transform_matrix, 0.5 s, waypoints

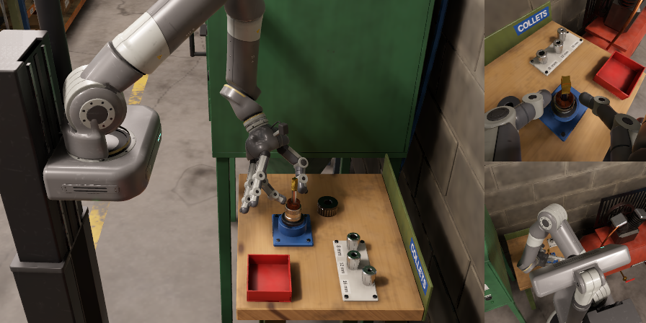R 477 116 125, 47 -56 -68, -77 -64 -1, 42, tips 0 -34 176, 30 125 157, 0 32 178, -30 122 159. Camera 420 -1082 1028, -4 82 -56, 100 5 0
matrix: 0.429 -0.772 0.469 0.477 -0.527 -0.636 -0.564 0.116 0.734 -0.006 -0.680 0.125; gripper: 0.042; thumb: 0.000 -0.034 0.176; index: 0.030 0.125 0.157; middle: 0.000 0.032 0.178; ring: -0.030 0.122 0.159

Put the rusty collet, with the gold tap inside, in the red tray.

matrix: 0.433 -0.767 0.474 0.480 -0.522 -0.642 -0.562 0.111 0.735 -0.004 -0.678 0.104; gripper: 0.017; thumb: 0.000 -0.019 0.174; index: 0.030 0.122 0.159; middle: 0.000 0.012 0.174; ring: -0.030 0.123 0.158
